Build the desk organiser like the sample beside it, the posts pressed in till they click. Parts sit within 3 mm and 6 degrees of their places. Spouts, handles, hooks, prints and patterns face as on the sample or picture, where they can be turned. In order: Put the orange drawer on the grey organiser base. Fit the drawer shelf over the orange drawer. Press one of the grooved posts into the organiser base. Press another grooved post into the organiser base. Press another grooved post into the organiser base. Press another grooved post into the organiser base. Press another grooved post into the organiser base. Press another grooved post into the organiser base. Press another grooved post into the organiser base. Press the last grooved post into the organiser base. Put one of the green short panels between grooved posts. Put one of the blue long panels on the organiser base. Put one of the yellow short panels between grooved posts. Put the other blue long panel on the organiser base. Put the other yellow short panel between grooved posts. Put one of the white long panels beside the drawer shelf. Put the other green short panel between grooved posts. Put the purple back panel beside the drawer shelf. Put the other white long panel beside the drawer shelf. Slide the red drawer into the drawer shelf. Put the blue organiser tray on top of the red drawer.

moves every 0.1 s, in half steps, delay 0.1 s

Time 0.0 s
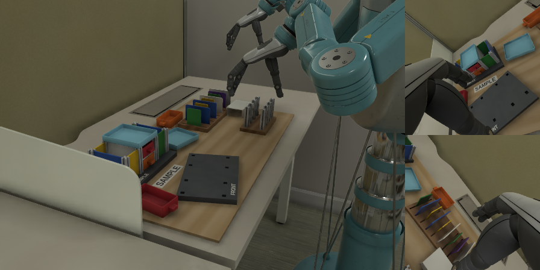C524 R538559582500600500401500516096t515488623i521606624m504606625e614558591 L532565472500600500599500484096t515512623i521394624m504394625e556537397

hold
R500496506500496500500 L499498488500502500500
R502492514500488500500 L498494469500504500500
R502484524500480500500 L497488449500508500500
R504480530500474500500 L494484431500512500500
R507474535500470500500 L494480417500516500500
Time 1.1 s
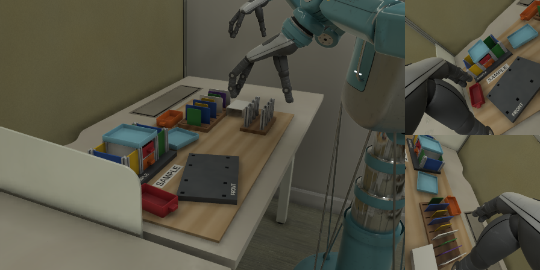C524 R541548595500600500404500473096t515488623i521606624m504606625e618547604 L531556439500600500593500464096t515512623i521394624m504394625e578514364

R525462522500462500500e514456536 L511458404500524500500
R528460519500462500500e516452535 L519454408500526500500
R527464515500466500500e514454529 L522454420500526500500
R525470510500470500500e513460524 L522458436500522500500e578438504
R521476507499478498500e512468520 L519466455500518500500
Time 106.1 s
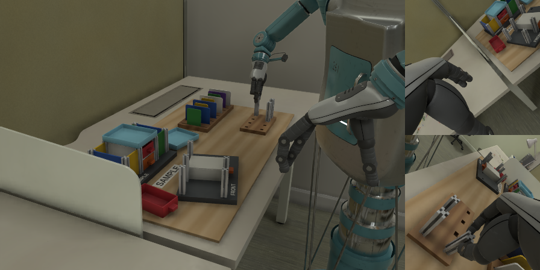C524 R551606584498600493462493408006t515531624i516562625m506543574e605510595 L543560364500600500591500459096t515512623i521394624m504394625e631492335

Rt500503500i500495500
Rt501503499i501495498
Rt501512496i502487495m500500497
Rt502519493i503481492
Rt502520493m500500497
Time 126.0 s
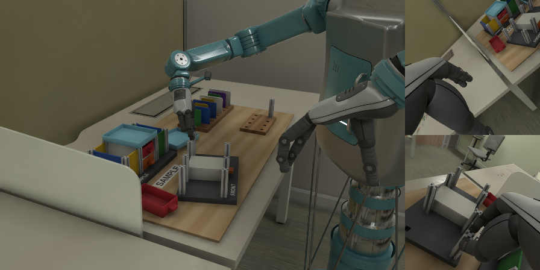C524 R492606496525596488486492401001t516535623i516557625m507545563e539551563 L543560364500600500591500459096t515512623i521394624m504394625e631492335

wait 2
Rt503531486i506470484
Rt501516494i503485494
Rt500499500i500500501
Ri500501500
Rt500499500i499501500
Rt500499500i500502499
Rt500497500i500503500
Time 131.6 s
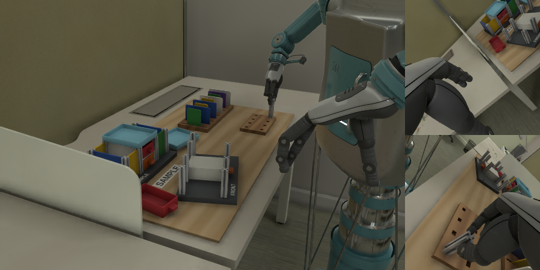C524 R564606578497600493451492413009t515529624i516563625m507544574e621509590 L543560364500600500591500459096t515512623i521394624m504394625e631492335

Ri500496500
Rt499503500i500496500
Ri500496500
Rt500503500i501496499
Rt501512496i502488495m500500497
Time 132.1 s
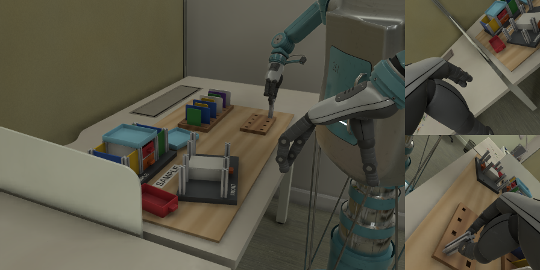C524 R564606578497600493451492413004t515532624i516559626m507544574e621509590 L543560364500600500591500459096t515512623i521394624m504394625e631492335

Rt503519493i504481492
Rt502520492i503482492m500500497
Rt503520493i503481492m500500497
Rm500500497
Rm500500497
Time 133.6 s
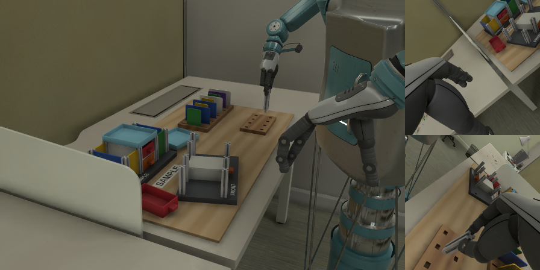C524 R554592559497600494456493410003t517533624i516557625m507545563e615500591 L543560364500600500591500459096t515512623i521394624m504394625e631492335

R447496401498490501500t502516495i503484494
R447496403498490501500t502518494i503482493
R445498402498492501500t502522492i503479491
R447500401498492501500t503523491i504478490
R447500401498492501500t503525490i502476488
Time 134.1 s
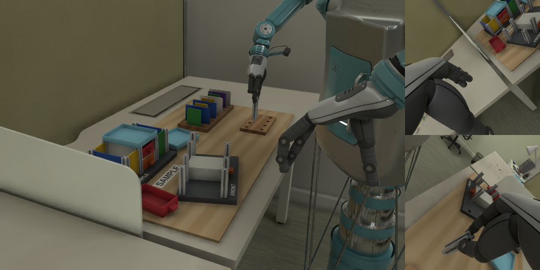C524 R540591533498600493465492407002t516534624i521557625m507545563e591507596 L543560364500600500591500459096t515512623i521394624m504394625e631492335

R445502402500492500500t505527488i501472485
R445506402500492500500t505527488i505474487
R445510402501492502500t503520492i503482492m500501499
R447514403499492503500t503517494i503483493
R452520412498494501500t503521492i504480491m500500499
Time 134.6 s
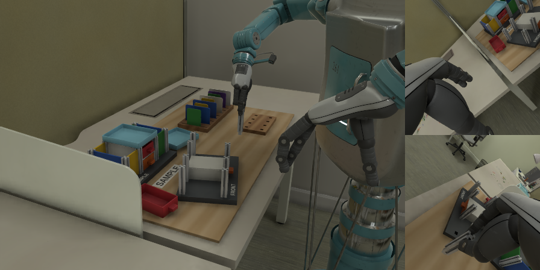C524 R527593509498600493472493404002t517534624i516557625m507545563e572528593 L543560364500600500591500459096t515512623i521394624m504394625e631492335

R461526428500494500500t503524490i505476489
R474528450t503528488i506473487m500499500e454542464
R488530475t503530486i506470484
R494522492t504532485i507469483
R501512497498498501500t503529486i506471485
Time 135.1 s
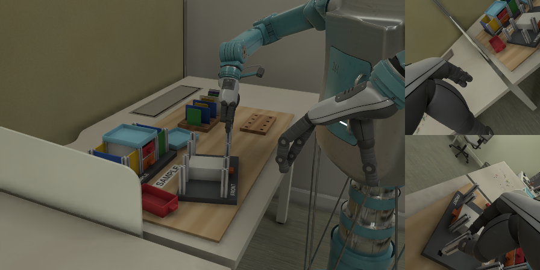C524 R518599493498600493476493403001t517534624i516557625m507545562e557543583 L543560364500600500591500459096t515512623i521394624m504394625e631492335

Rt502522491i504478490m500501500
Rt501515495i503485494m500501499
Rt501513496i502486495
R498500501500498500500
R499500503500490500500t501514495m500499501
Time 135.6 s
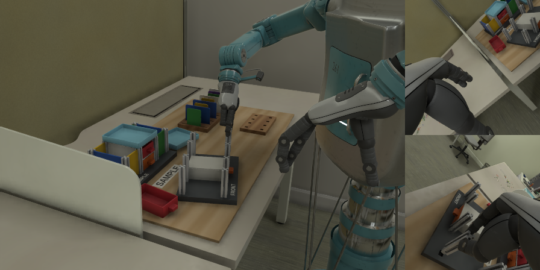C524 R518601493498600492477492403003t517534624i517557625m507546562e556544582 L543560364500600500591500459096t515512623i521394624m504394625e631492335

R501498502500484500500
R502498499500480500500
R500500500500480500500
R500500500500484500500
R500500500502490499500
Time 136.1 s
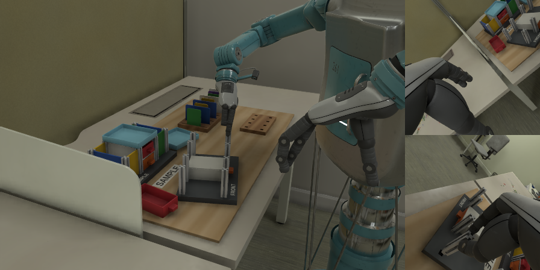C524 R518601493499600492492492401002t517534624i516557625m507545562e555544581 L543560364500600500591500459096t515512623i521394624m504394625e631492335

hold
R500500500500498500500
hold
hold
hold
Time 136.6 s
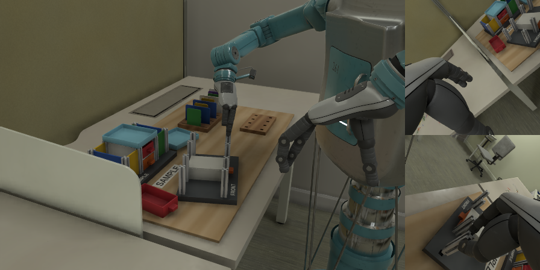C524 R518601493499600492495492400002t517534624i516557625m507545562e554544581 L543560364500600500591500459096t515512623i521394624m504394625e631492335

R501504502500504500500
R501508502500508500500
R500510500
R500508500
R500510500
R500512500t500514495i503485494
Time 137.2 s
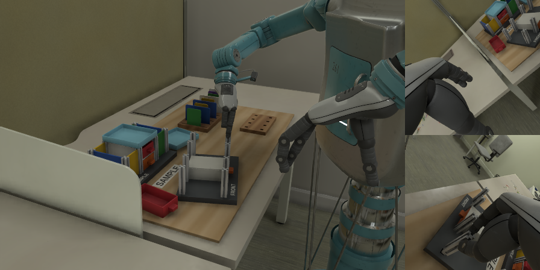C524 R518603493499600492492492401002t517534624i516557625m507545562e555545581 L543560364500600500591500459096t515512623i521394624m504394625e631492335

R500510500
R500504500
hold
hold
R500502500
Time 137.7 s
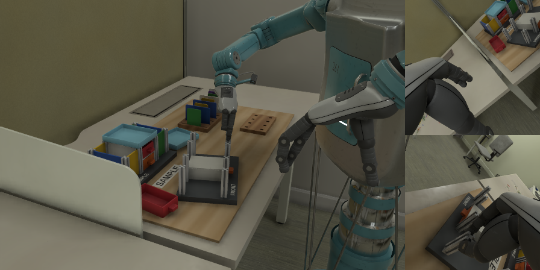C524 R518604493499600492492492401003t516533624i517557625m507545562e555546581 L543560364500600500591500459096t515512623i521394624m504394625e631492335

R500506500
R500510500
R500512500
R500512500
R501516502t502518494i502482493
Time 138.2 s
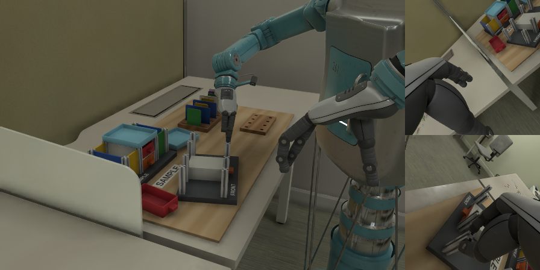C524 R518605493499600492491492401002t516534624i517557625m507545562e555546580 L543560364500600500591500459096t515512623i521394624m504394625e631492335

R501520502t502521492i503479491
R502524503t503525490i504476489
R502528503t504527488i506473486
R502530503t503530486i506470483
R499532503t503531485i506469482
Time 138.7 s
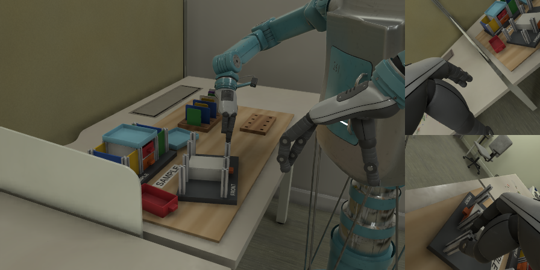C524 R518606493498600491492491401001t516535623i516557625m507545562e555547580 L544560364500600500591500459096t515512623i521394624m504394625e631492335

R498500501
Ri506469483
hold
hold
hold
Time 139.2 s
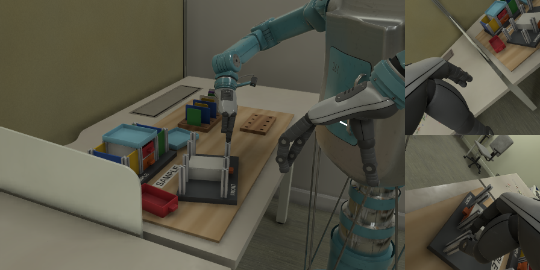C524 R518606493499600492491492401001t516535623i516557625m507545562e555547580 L543560364500600500591500459096t515512623i521394624m504394625e631492335

hold
R500500500
hold
hold
hold
R500500500
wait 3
Rt502523491i504477489
Rt500507498i501493498
Rt500499500i500501500
Rt500499500i499501500
Rt500498500i500501500
Rt500498500i500502500
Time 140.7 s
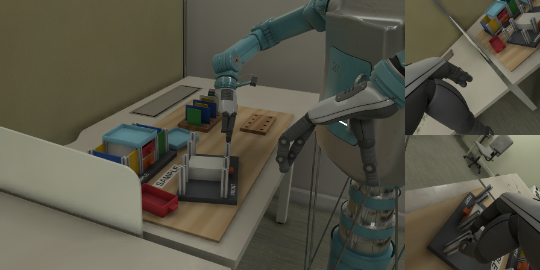C524 R518606493499600492492492401004t516533623i516559625m507545562e555547580 L543560364500600500591500459096t515512623i521394624m504394625e631492335

Rt500496500i500505500m500500502
Rt500495501i499506500m500499505
Rt500497501m500499504
Rm499499507
R500494500
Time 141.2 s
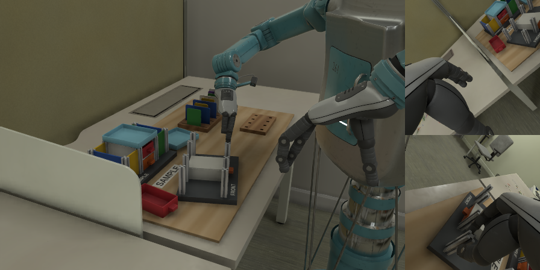C524 R518606493499600492492492401012t516527624i515565625m507544567e555547580 L543560364500600500591500459096t515512623i521394624m504394625e631492335

R500474500m500501504
R499454503m500500502
R499448503m500500502
R500458500m500500502
R500478500m500500502
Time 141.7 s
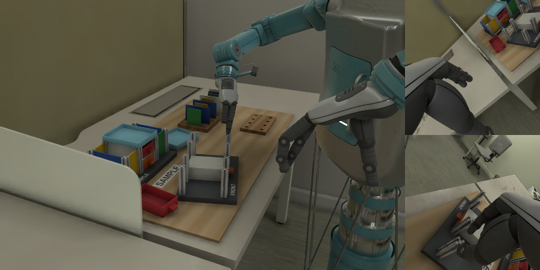C524 R518597493499600492492492401012t516527624i515566625m506543572e555543582 L543560364500600500591500459096t515512623i521394624m504394625e631492335

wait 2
R500500500
Rt500499501i500502501m500500502
Rt499490502i500513502m499502514
Rt499475502i504526502m498512535
Rt500466499i504530499m498540547
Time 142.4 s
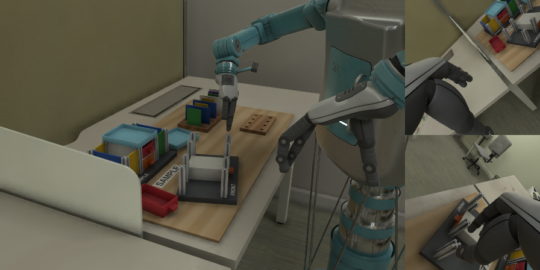C524 R518595493499600492492492401029t515518627i516579628m506544590e555542582 L543560364500600500591500459096t515512623i521394624m504394625e631492335

Rt501470497i507526497m499555536
Ri506515496m502550516
Rt500492498i504508498m502529502
Rm502512499
hold
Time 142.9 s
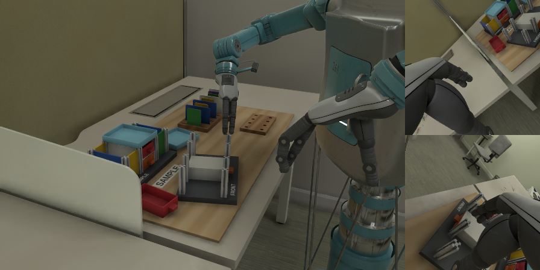C524 R518595493499600492492492401096t515488623i523606624m506605625e555543582 L543560364500600500591500459096t515512623i521394624m504394625e631492335

hold
R498500501500502500500t500503501i500499500m500499500
R495500511t500511501i500494501m500493500
R491500523500504500500t500516501i500489501m500488500
R486500536500506500500i500485501m500487500
R481500544500506500500t500511500i500487500m500488500
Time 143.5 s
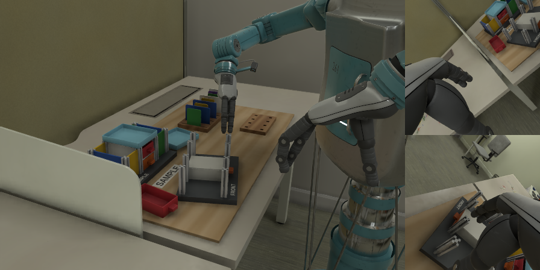C524 R517595495499600492490492401087t515498625i523600625m506599625e556542583 L543560364500600500591500459096t515512623i521394624m504394625e631492335

R480500552502508499500t500512500i500488500m500488500
R476500557502508499500t500514500i500489500m500488500
R476500560500508500500t500513500i500488500m500488500
R476500560500508500500t500510500i500488500m500488500
R477500559502510499500t500509500i500488500m500488500
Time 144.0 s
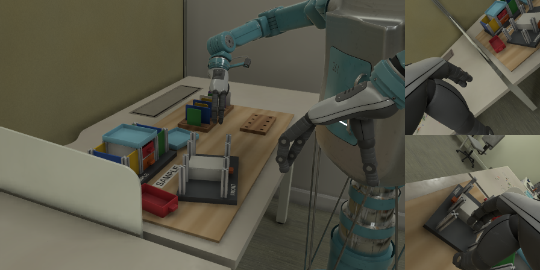C524 R512595509499600493483492402048t515516624i523580625m506580625e562537588 L543560364500600500591500459096t515512623i521394624m504394625e631492335

R477500559502510499500t500509500i500488500m500488500
R477500559502508499500t500509500i500489500m500488500
R476500560501508502500t500508500i500494500m500495500
R476502560501508502500t500504500i500496500m500496500
R476502560502510499500t500501500i500499500m500499500
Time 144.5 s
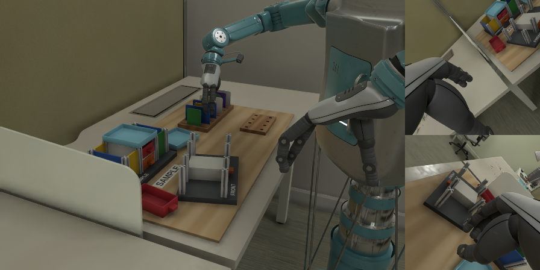C524 R505595527498600494474493404017t515530625i523563626m506563625e567532591 L543560364500600500591500459096t515512623i521394624m504394625e631492335

R476502560502510499500t501507498i500495499m500495499
R476504560500508500500t500502500i500499500m500499500
R477506559500508500500t500507498i500496499m500497499
R477506559502508499500t499498500i500501500m500501500
R477510559503508501500
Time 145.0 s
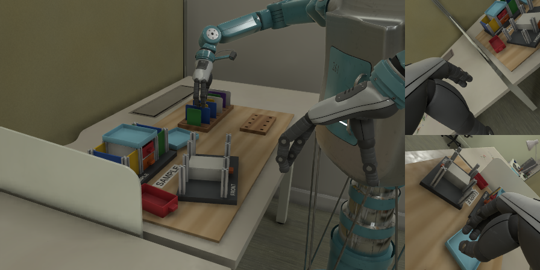C524 R498596542498600494467494406008t515536623i523559625m506560625e568531592 L543560364500600500591500459096t515512623i521394624m504394625e631492335

R477514555501508502500t500497501
R481518547500508500500
R486518536502506499500
R490516524
R493514514
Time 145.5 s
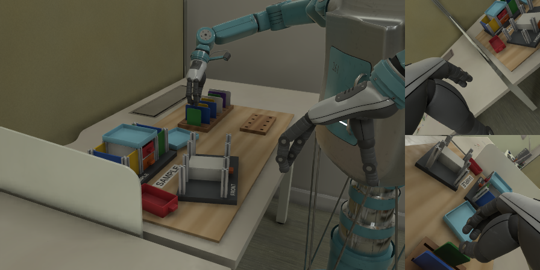C524 R494600554498600495461494408012t515533624i523560625m506561625e568532591 L543560364500600500591500459096t515512623i521394624m504394625e631492335

R497510507500502500500
hold
hold
hold
R499506498e497496499
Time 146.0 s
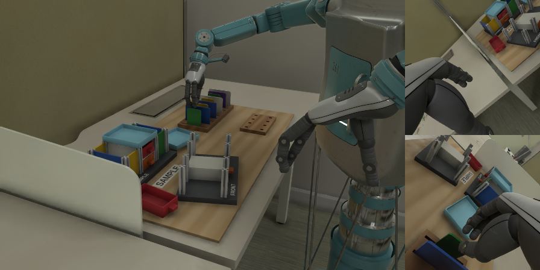C524 R493602556498600495460495408012t515533624i523560625m506561625e567533591 L543560364500600500591500459096t515512623i521394624m504394625e631492335

R498514497498498501500
R499522498
R500528500
R500522500
R500516500
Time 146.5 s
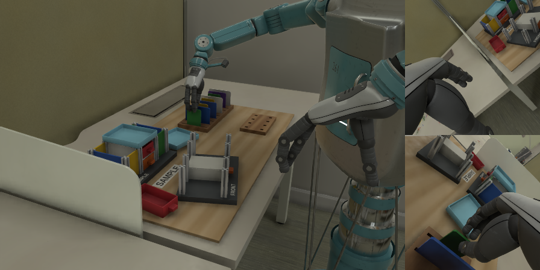C524 R493607556498600494461494408012t515533624i523560625m506561625e566535590 L543560364500600500591500459096t515512623i521394624m504394625e631492335

R500508500
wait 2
Rt500502500i500498500m500498500
R500500500t500505500i500496500m500496500
Ri500496500
Rt500504500i500495500m500496500
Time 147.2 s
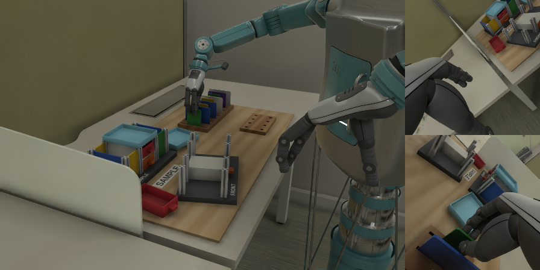C524 R493608556498600494461494408007t515536624i524558625m506558625e565536589 L543560364500600500591500459096t515512623i521394624m504394625e631492335

Rt500504500i500495500m500496500
Rt500504500i500495500m500496500
Rt500499500i500500499m500495500
Rt500504498i500498499m500499499
Rt501511496i499495498m499497498
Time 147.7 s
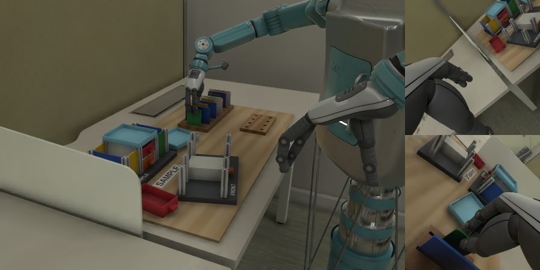C524 R493608556498600494461494408001t515537625i524554625m507553626e565536589 L543560364500600500591500459096t515512623i521394624m504394625e631492335

Rt502518494i498492498m499496497
Rt502517494i498492497m499494497
Rm500493497
Ri498491496m500492496
hold
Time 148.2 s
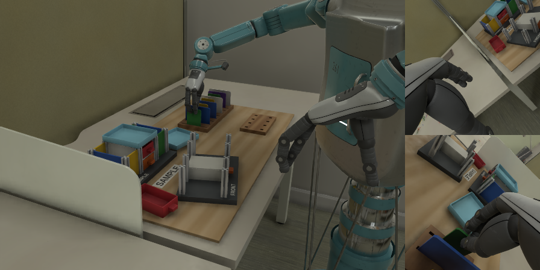C524 R493608556498600494461494408000t515540624i524553625m507554625e565536589 L543560364500600500591500459096t515512623i521394624m504394625e631492335

Rm499493496
R500498500
R500480500
R499460498
R501438494501504502500
R501424487500508500500
R500414471500516500500
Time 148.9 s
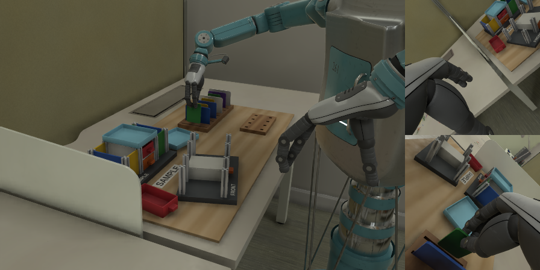C524 R493601555497600495460494409000t515540624i524553625m506554625e567532591 L543560364500600500591500459096t515512623i521394624m504394625e631492335

R500416454501524502500
R501430441501530502500
R501448437501534502500
R500464432499536503500
R499474431499538503500
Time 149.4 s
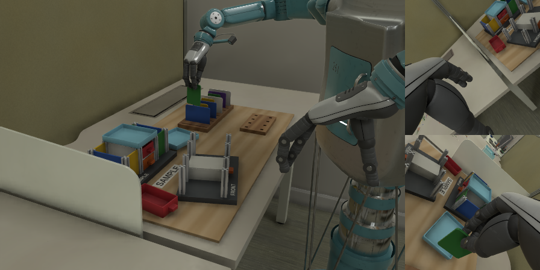C524 R493580542495600498438495421000t515540624i524553625m506554625e572524594 L543560364500600500591500459096t515512623i521394624m504394625e631492335

R499484431500538500500
R500490432501538502500
R500494432501538502500
R498496433501536502500e454532478
R497498432501536502500e441538467
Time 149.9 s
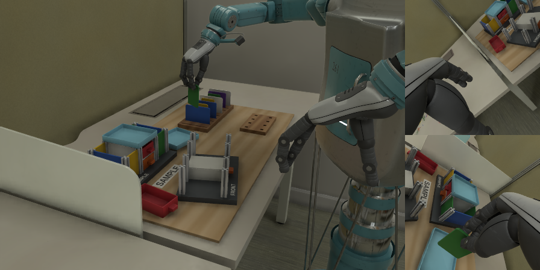C524 R493577525493600501418495443000t515540624i524553625m506554625e566528591 L543560364500600500591500459096t515512623i521394624m504394625e631492335

R497500432501538502500
R498502433501538502500
R498502433503538501500
R499502431503538501500
R499504431503536501500
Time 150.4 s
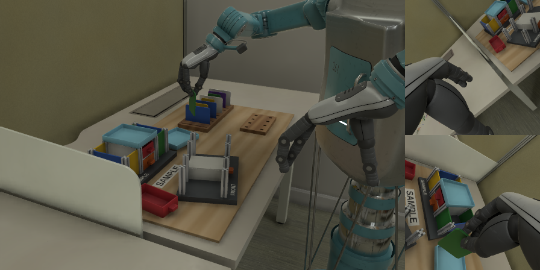C524 R492577506493600505403494477000t515540624i524553625m506554625e545543574 L543560364500600500591500459096t515512623i521394624m504394625e631492335

R498508433503536501500
R499512435503536501500e440530405
R500516442503532501500
R500520454503524501500
R501526473502514499500
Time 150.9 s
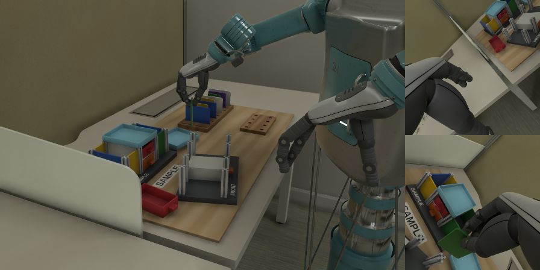C524 R492580489494599509401494508000t515540624i524553625m506554625e531551552 L543560364500600500591500459096t515512623i521394624m504394625e631492335

R500528490500506500500
R499518498500502500500
hold
hold
hold
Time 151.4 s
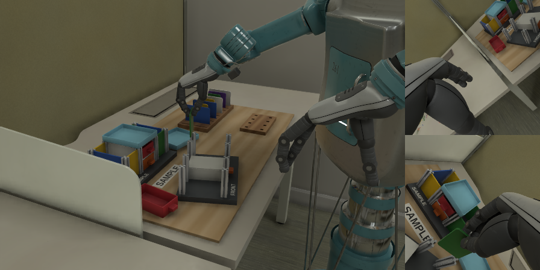C524 R492584487495599510401494513000t515540624i524553625m506554625e532553550 L543560364500600500591500459096t515512623i521394624m504394625e631492335

R500502500
R502506499
R502510499
R502510499
R500508500
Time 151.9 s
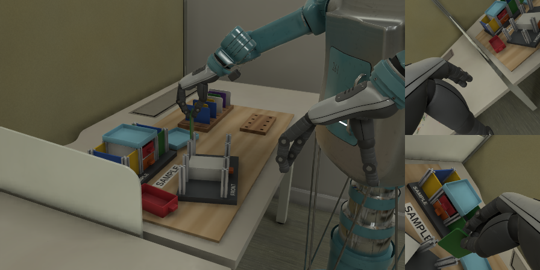C524 R492586487495599510401494512000t515540624i524553625m506554625e532554550 L543560364500600500591500459096t515512623i521394624m504394625e631492335

R500508500
R499506498
R498504494
R500502493
R499504496498500501500
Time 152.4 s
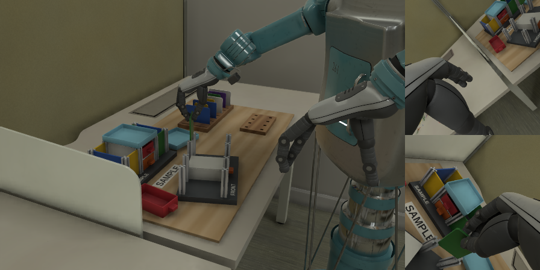C524 R492587486495599510401494512000t515540624i524553625m506554625e532554549 L543560364500600500591500459096t515512623i521394624m504394625e631492335

R500506500496500501500
R501508504496500501500
R501508504496500501500
hold
hold
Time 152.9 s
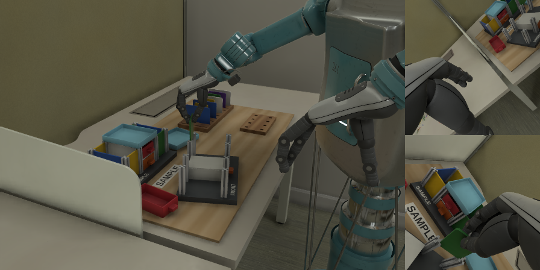C524 R492589486495600507401494513000t515540624i524553625m506554624e533555551 L543560364500600500591500459096t515512623i521394624m504394625e631492335

hold
R502510506493498500500
R503520512487498502500
R502528513487500502500
R500534507
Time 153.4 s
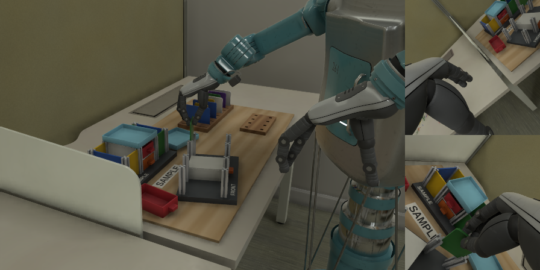C524 R492593488494600500401494512000t515540624i524553625m506554625e537557556 L543560364500600500591500459096t515512623i521394624m504394625e631492335

R499542503497500499500e513508508
R500546500
R500542500
R502536499
R500526500
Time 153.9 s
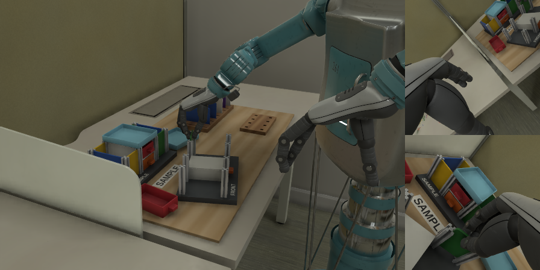C524 R492602488494600499401494512000t515540624i524553625m506554625e540559556 L543560364500600500591500459096t515512623i521394624m504394625e631492335

R500518500
hold
hold
Rt501512496i498493498m500495498
Rt500504499i499498499m500498499
Rt500499500i500501500m500501500
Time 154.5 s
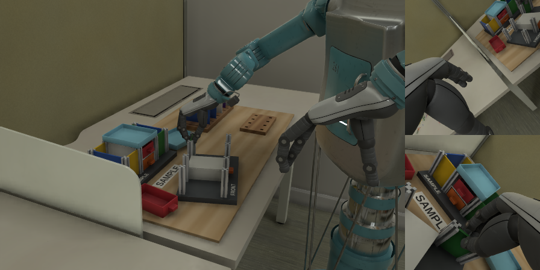C524 R492605488494600499401494512000t515540624i524553626m506554625e541561556 L543560364500600500591500459096t515512623i521394624m504394625e631492335

Rt500499500
Rt500498500i500502500m500502500
Rt500498500i500502500m500503500
Rt500496500i500506500m500505500
hold
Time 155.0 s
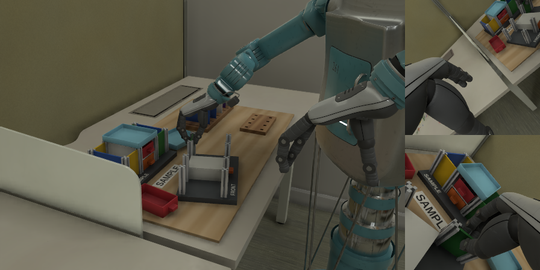C524 R492606488494600499401494512006t515536624i524557625m506558625e541561556 L543560364500600500591500459096t515512623i521394624m504394625e631492335

Rt500497500
hold
R500496500
R500480500
R499462503500498500500
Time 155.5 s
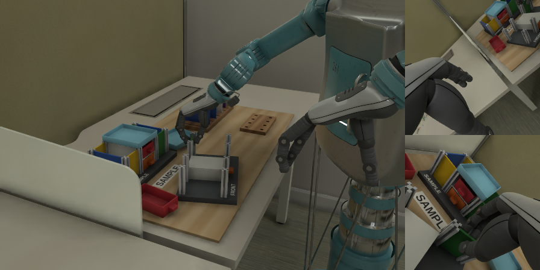C524 R492605488494600499401494512012t515533624i524561625m506560625e541561556 L543560364500600500591500459096t515512623i521394624m504394625e631492335

R501452519500490500500
R503454539500482500500
R502466559500472500500e528448577
R502478571500466500500e543440589
R504486577500464500500
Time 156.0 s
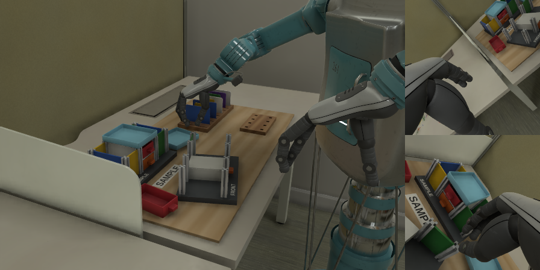C524 R492595497494600498400494496012t515533624i524561625m506560625e543553566 L543560364500600500591500459096t515512623i521394624m504394625e631492335

R506492576500462500500
R504496574502462499500
R503498575502462499500
R503498575500464500500
R503498575500464500500
